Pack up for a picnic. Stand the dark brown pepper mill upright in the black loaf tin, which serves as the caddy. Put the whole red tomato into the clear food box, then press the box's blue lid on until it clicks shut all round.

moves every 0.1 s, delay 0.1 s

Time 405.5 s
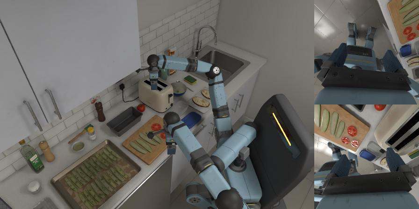C543 R492756565500600500494500600094e587737576 L515751438501600500494500600094e566723354

hold
R497502499500501501500
R491505498501501503500e495504504
R481511496502503506500e490510508
R470517495502505510500e487509505
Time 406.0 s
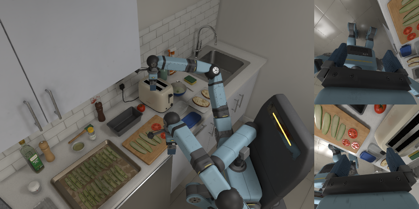C543 R489757564497600501496499600094e586738577 L515751438501600500494500600094e566723354

R462522493503507513500e484511505
R458523491503508515500e481511505
R456524491503508516500e481507500
R455523492504507516500e479508500
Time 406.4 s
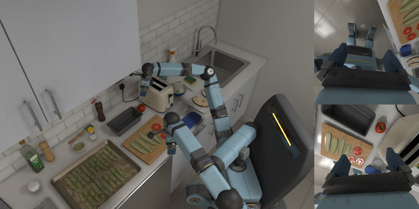C543 R472767561478597507507495600094e579742579 L515751438501600500494500600094e566723354

R454522492504507516500e476510499
R453522493503508516500e475508496
R453521493503508516500e473511496
R453519493504508516500e472511494
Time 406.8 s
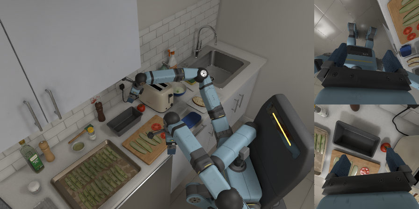C543 R451777557457589516520492598094e568746577 L515751438501600500494500600094e566723354

R453519494504508516500e470513493
R452518495504507516500e469517494
R452518497504507516500e468519493
R452518499504508516500e467520490
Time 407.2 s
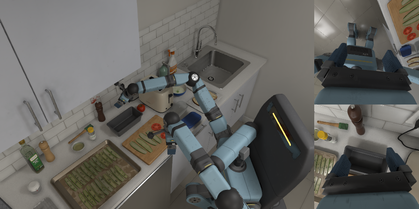C543 R431785555441576527533493594094e555752574 L515751438501600500494500600094e566723354

R452517500503508516500e467516484
R452516502503508516500e468515480
R456515505504507515500e469521484
R461517510503505512500e472523488
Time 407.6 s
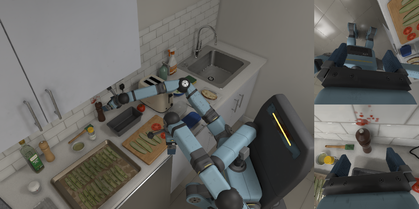C543 R410792555429559538546498589094e540759568 L515751438501600500494500600094e566723354

R474514510502503507500
R489506504
R499499500
R501498500500500501500
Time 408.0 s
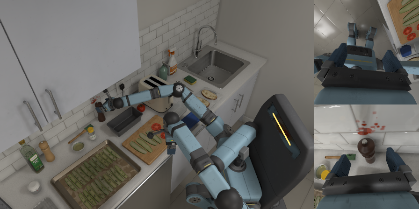C543 R401797558426552542549500587094e532766563 L515751438501600500494500600094e566723354

R500500501
hold
hold
R497501502
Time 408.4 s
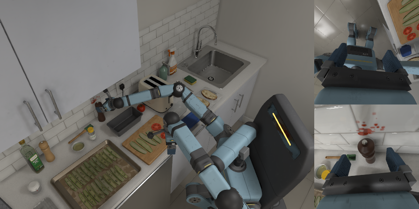C543 R401797558425552542549500587094e532766564 L515751438501600500494500600094e566723354

R493505505
R488510507
R484512509
R482512510
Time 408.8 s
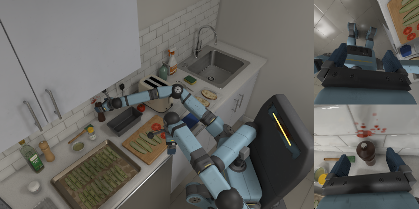C543 R397800560425552542549500587094e530768562 L515751438501600500494500600094e566723354

R483511510
R487509507
R492506505
R496502502
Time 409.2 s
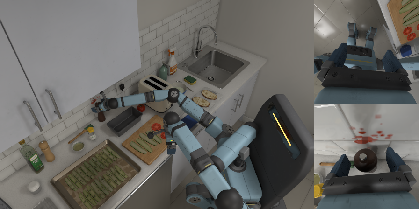C543 R390804564426552542549500587094e524774559 L515751438501600500494500600094e566723354

hold
hold
hold
R500501501500500500460
R500500500500500500460
